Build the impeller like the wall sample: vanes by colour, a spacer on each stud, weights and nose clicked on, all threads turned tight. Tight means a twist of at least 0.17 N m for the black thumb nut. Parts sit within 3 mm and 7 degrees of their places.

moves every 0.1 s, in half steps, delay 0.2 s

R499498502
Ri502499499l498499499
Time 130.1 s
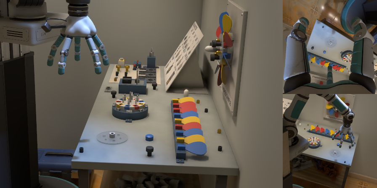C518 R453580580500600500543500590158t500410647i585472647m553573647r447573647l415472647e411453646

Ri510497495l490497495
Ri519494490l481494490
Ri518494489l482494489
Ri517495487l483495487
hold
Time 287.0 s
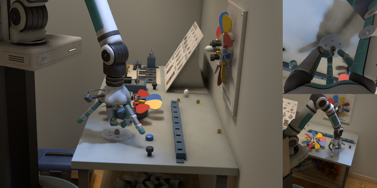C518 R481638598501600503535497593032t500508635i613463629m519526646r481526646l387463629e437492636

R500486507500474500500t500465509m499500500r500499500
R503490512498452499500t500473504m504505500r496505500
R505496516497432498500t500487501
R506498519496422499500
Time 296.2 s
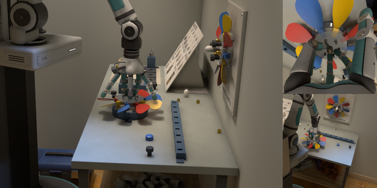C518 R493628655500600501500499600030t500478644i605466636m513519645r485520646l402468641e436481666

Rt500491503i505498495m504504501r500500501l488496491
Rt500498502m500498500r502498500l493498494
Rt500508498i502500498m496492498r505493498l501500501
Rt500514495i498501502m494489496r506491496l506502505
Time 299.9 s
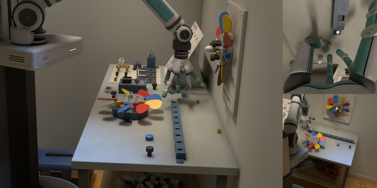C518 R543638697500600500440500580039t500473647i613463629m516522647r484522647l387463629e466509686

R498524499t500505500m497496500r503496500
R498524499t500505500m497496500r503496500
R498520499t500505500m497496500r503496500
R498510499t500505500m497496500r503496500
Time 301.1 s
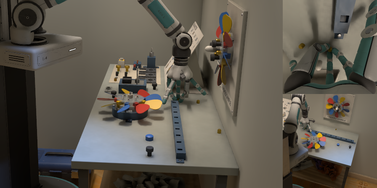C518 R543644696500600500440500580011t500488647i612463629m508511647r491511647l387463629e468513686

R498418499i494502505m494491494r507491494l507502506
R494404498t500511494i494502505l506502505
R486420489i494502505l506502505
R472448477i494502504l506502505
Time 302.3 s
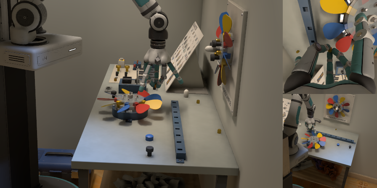C518 R513622669500600500444500583009t500489646i594470644m508510646r492511646l400467640e443485673

R441498449499502502500
R464500468
R482508484500502500500
R492514494
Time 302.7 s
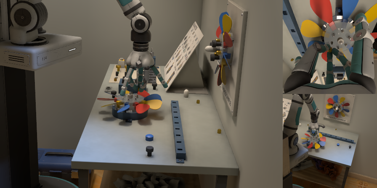C518 R500622658500600500446500584009t500489646i594470644m508510646r492511646l400467640e436481668

R497510500
Rm493492495r507492495
hold
R498498499
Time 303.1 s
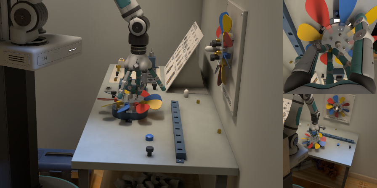C518 R499625657500600500446500584009t500489646i594470644m508510646r492511646l400467640e437482668

hold
hold
R498500499
R498502499
R498504499
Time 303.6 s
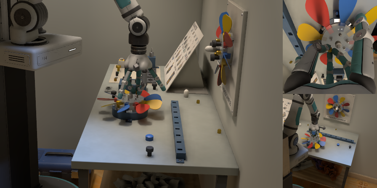C518 R499625657500600500446500584009t500489646i594470644m507511647r492511647l400467640e437482668

R498506499
R498506499
R498506499
R498504499
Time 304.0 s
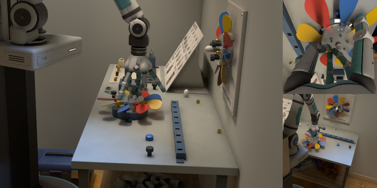C518 R499626657500600500446500584009t500489646i594470644m507511647r492511647l400467640e438482668

hold
hold
hold
Rt500505497m496495497r504496497
R497500500t500499500m500499500r500499500
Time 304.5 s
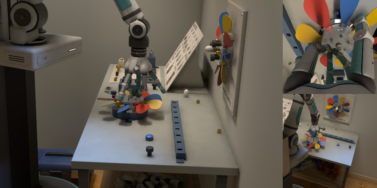C518 R499627657500600500446500584009t500489646i594470644m507511647r492511647l400467640e439483667

Rm500501500r500501500
Rm500501500r500501500
R498496499t500500499m501501499r500501499
R498492499t500499500m501501500r499501500
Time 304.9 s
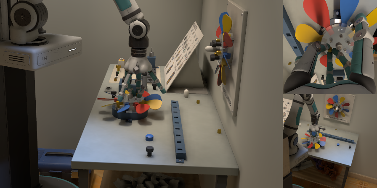C518 R499627657500600500446500584013t500487647i594470644m508512647r491512647l400467640e439483667

R497482500t500498500m501502500r499502500
R497472500
R497478500t500498500i507498495m501501500r500501500l495499496
Ri511496493r500499500l493498495
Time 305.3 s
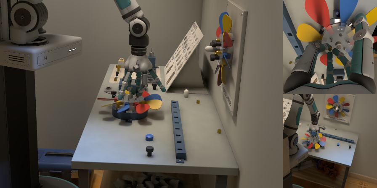C518 R499623657500600500446500584016t500485646i594470644m509514647r490514647l400467640e437481668

Ri512496492l490497492
Ri510496492l492497493
Rt500502500i509497492m499498500r501498500l493498494
Rt500505500m497495500r504496500
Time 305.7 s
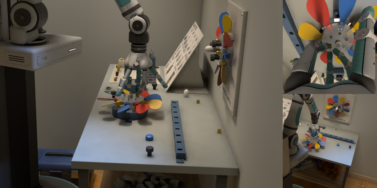C518 R499623657500600500446500584017t500484646i607465635m510514647r490513647l391464632e436481668

Rr504496500
Rt500505500m496495499r504495499
Rt500505500m496495499r504495499
Rt500505500m495495501r504494501
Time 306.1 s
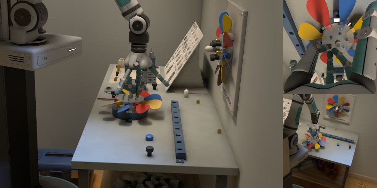C518 R499623657500600500446500584007t500489647i611464631m507509647r493509647l387464629e436481668

Rt500505500m495495502r505494502
R498506499t500506497m494494496r506494496l501500500
R498514499t500520487i499500501m486483486r514483486l503501502
R498520499t500526481i495502505m482478481r519478481l506502505
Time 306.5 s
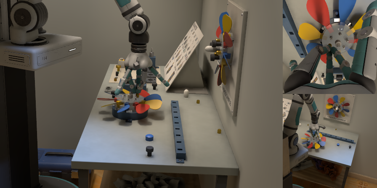C518 R499624657500600500446500584000t500495647i611464631m506505650r494505649l388464630e436481668

R497526498t500519487i492503507m485482487r515482487l506502505
R496532499t500514490i495502504m487486490r513486490l506502505
R496534499t500510494i499500501m490489493r510489493l506502504
R497536498t500506496i502499498m492493495r508493495l504501503
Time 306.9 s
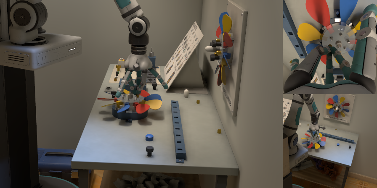C518 R499625658501600500446500584000t500496646i605466636m506505650r494504649l394466635e438482668

Rt500505498i505498496m493494496r507494496l499500500
Rl497499498
Ri505499496l497499498
R497532498t500504498i502499498m494495497r505495497
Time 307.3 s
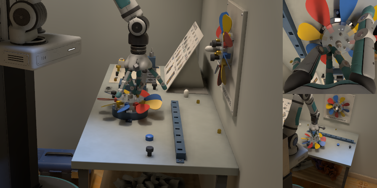C518 R499625658501600500446501584000t500496646i606465635m507505650r494505650l395466636e438482668

R497514498t500501499i499500501m498498499r502498499l501500500
R497492498t500499500i497501502m500500499r500500499l502501501
R497472498m501501498r499501498
R498452499t500499499i501500500m501502497r499502497l498500499
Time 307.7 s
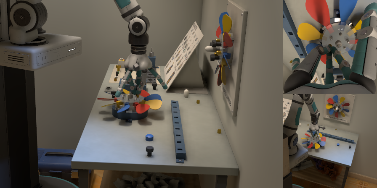C518 R499624658500600500446500584000t500494647i607465635m507506650r493505650l396466636e437482668

R508426506500510500500t500495500i504499497m501504498r499504498l495498497
R522408514500524500500t500491500i506498495m502506498r498506498l494498495
R545404526500548500500t500489500m503508499r496508499l495498496
R567410537500568500500t500489500i503499497m505509499r495509499l496499497
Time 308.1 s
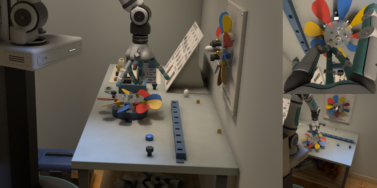C518 R502610659500600500454500589007t500489646i609465633m508509647r492509647l391465633e428477670

R581434545500582500500t500489500i502499498m506509500r494509500l498499498
R588458550502588501500t500490500m506509500r494509500
R590480549502590501500l498499498
R589492548500592500500
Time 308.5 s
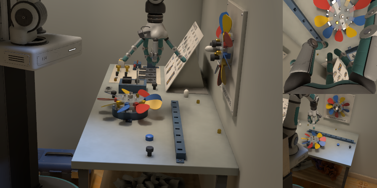C518 R519595669500600500510500600032t500476646i612463630m514519646r486519646l390464632e432479673

R589498551501594498500
R591500552501594498500l499500499
R594500552501596498500
R594500552500596497500
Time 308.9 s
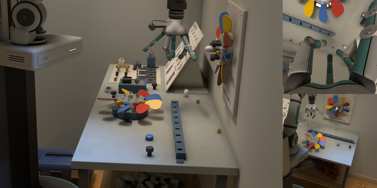C518 R541594682499600500577501563040t500472646i613463629m516523646r484522646l387463629e447488677

R586498549500590497500
R577498544501580498500
R558498533501560498500
R537498520501540498500
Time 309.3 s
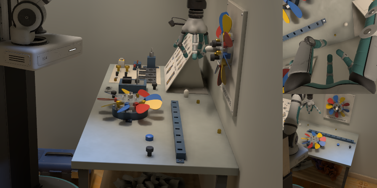C518 R560594692499600500600501505040t500472646i613463629m516523646r484522646l387464629e461502682

R516508509501520498500
R503522502
R498550499
R498574499
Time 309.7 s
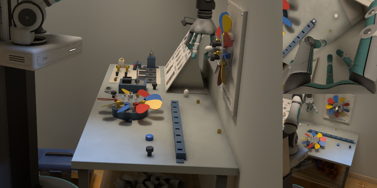C518 R563598694500600500600500492040t500472646i613463629m516523646r484522646l387464629e465508683

R497590498
R498592499
R496594499
R496592499
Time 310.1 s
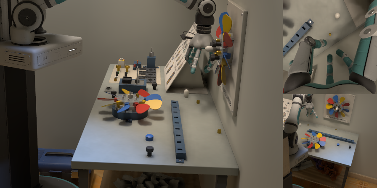C518 R564615694499600500600501492040t500472646i613463629m516523646r484522646l387464629e469514684

R497578500
R498564499
R498544499
R496526499
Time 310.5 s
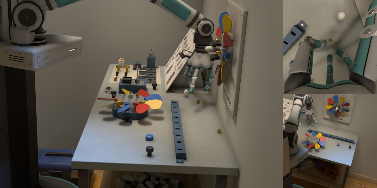C518 R563633694499600500600501492040t500472646i613463629m516523646r484522646l387464629e474523684

R497510500
hold
hold
hold
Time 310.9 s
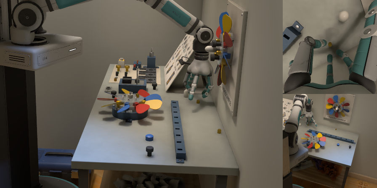C518 R563637694500600500600500492040t500472646i613463629m516523646r484522646l387464629e475525684

hold
R498504499498502499500t500502500m499498500r501499500
R498512499t500504500m497496500r502497500
R498520499500500500500
R498524499t500504500m497496500r502497500
R498524499t500504500m497496500r502497500
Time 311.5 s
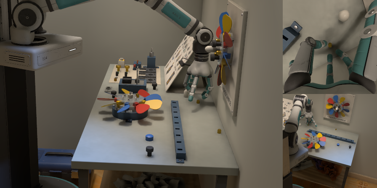C518 R563641694500600500600500492033t500476646i613463629m514519647r485520646l387464629e475526684

R498520499t500504500m497496500r502497500
Rt500504500m497496500r502497500
Rt500504501m497496500r502497501
R497498500t500504500m497496500r503497500
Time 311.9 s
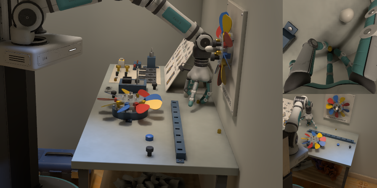C518 R564644694500600500600500492023t500481646i613463629m511515647r488517646l387464629e476529684

Rt500505500m497496500r503496500
Rt500505500m497496500r503495500
Rt500505500m497496500r503496500
Rt500500499m500499500r503495500
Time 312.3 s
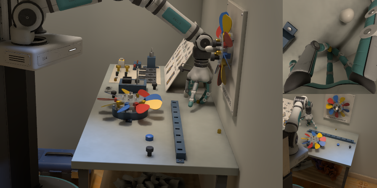C518 R564644694500600500600500492013t500486647i613463629m508511647r490513647l387464629e476529685

Rt500499499r504495499
Rt500505498m497496498r502498498
Rt500511496i497501503m495493496r503496497l504501503
Rt500514493i494502505m493491494r504494495l506502505
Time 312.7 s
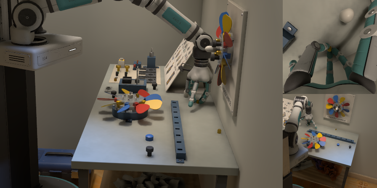C518 R564644694500600500600500492010t500485647i613463629m508510647r493510647l387464629e476529685

Ri494502505m493490493r506492494l506502505
R497498498t500513493i494502505l506502505
R497494498t500512493i494502505l506502505
R498478499i494502505l506502504
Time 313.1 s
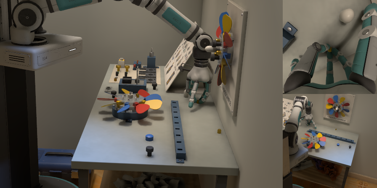C518 R564644694500600500600500492008t500488647i606465635m507510647r493510646l394466635e476529685

R498456499i494502504l506502504
R497428500l507502504
R498408499l507502504
R498400499i496502503l507502504
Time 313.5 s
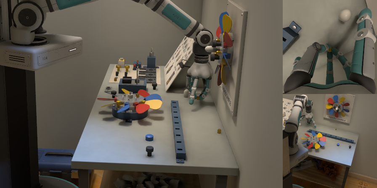C518 R564636694500600500600500492008t500488647i599468640m507510647r493510646l401468640e474524684

R498400499i495502503l507502503
R497400500
R497400500i499500501l503501502
R498402499i498500501
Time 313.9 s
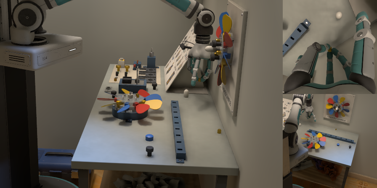C518 R563615694500600500600500492008t500488647i594470643m507510647r493510646l410471644e469513684

R498410499i499500500
R498434499i502499499
R496458499i500500499
R484480491
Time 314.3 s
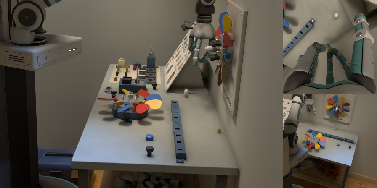C518 R564597694500600500600500492008t500488647i594469643m507510647r493510646l411471645e465507683

R467492481i500500499
R442496464500498500500i497501501
R418496449
R401496439500496500500
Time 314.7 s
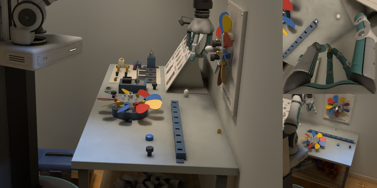C518 R557594690500600500600500492008t500488647i593470643m507510647r493510646l411471645e460500681

R392498435
R390498434500498500500
R390500434500498500500
R390512434499496502500
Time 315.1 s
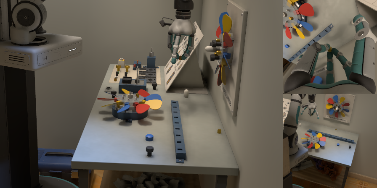C518 R532594674501600500600499495008t500488647i590470644m507510647r493510646l411471645e443485676

R390526434500496503500
R390552434500496503500
R390574434i499501501m494489494
R398584437499498502500
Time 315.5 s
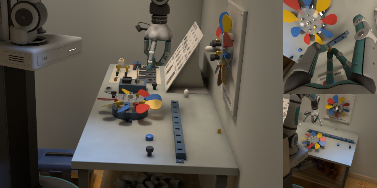C518 R512601661500600501600500497008t500488647i590470644m507510647r493510646l411471645e430478671

R409582445498498499500
R433572460
R456556475499498502500
R480538487
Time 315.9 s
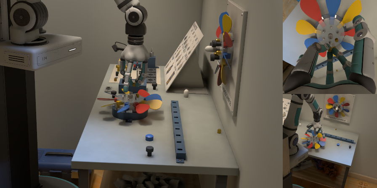C518 R493618650501600500600499499008t500488647i589471645m507510647r493510646l411471645e429478666

R494522495
R498510499
hold
hold
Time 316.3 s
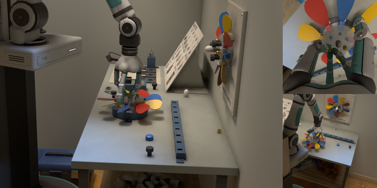C518 R491625648500600500600500499008t500488647i589471645m507510647r493510646l411471645e433480664

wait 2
R499498502501500498500
R497502500t501512493m494489492r505492495
R498504499
R498506499
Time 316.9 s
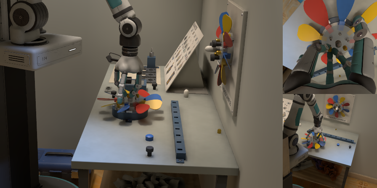C518 R491625648500600500600500499008t500488647i589471645m507510647r493510646l411471645e433480664

R497506500
R496506499
R497504498
hold
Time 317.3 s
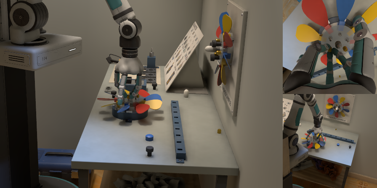C518 R491626648500600500600500499008t500488647i589471645m507509647r493510646l411471645e434481664

hold
R497498500
hold
Rt501509494m495492495r504494496
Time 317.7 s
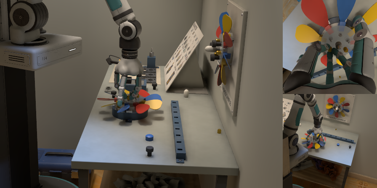C518 R491627648500600500600500499008t500488647i589471645m507509647r493510646l411471645e434481664

R498500499t500503499m498497499r501498499
Rt500499500m500501500r500501500
Rr500501500
Rm501501499r500501499
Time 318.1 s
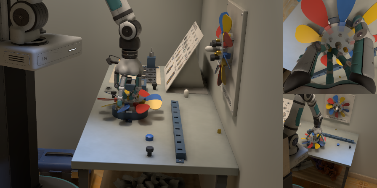C518 R491627648500600500600500499011t500487647i589471645m508510647r492511647l411471645e435481664

Rt500500499r499501499
R498492499t500498500m502501500r498502500
R498480499t500498500m501501500
R496472499r499500500
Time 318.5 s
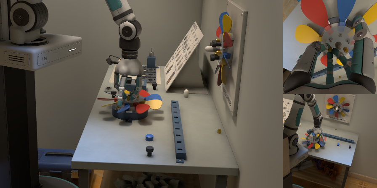C518 R491627648500600500600500499013t500486647i589471645m509511647r491512646l411471645e434481664

R496480499i511496494m500501500l489496493
Ri515495491l485495491
Ri514495491l485495490
Ri512496491l487496490
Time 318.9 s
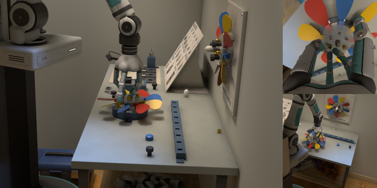C518 R491623648500600500600500499016t500484647i598468641m509512647r490513646l402468641e431479665

Rt500502500i511496491m499498500r501500501l490497491
Rt500506500m497496500r503497501l493498494
Rm497496500
Rt500506500i501500499m496495500r504495500
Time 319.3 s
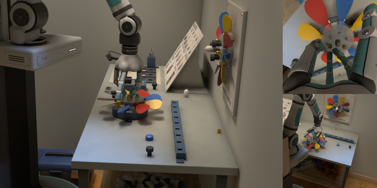C518 R491623648500600500600500499015t500485647i611464631m509512647r490513647l390464631e432479665

Rt500506499m496495499r504495499
Rt500506500m495494502r505494500
Rt500503499r505494501
R498506499t500512493i498501502m491489491r509490492l502500502
